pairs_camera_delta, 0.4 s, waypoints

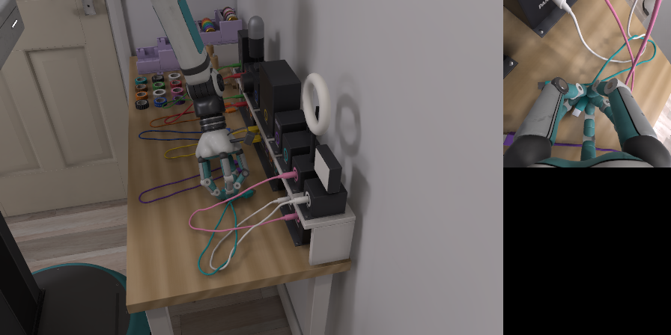R -56 61 1000, 20 98 9, -98 19 7, 11, tips 0 -13 143, 10 -4 141, 7 9 141, -6 16 144, -14 -10 144. Base. Camera 682, -2 -80 -60

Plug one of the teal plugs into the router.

position x=-21 y=-31 z=+39 rotation rx=+0.3 ry=+3.1 rz=+2.8 grip=-11 thumb thumb_x=+0 thumb_y=+3 thumb_z=-1 index index_x=-4 index_y=+2 index_z=-1 middle middle_x=-3 middle_y=-4 middle_z=-2 ring ring_x=+2 ring_y=-11 ring_z=-5 little little_x=+9 little_y=+8 little_z=-5 | base forward=+0 left=+0 turn_left=+0.0
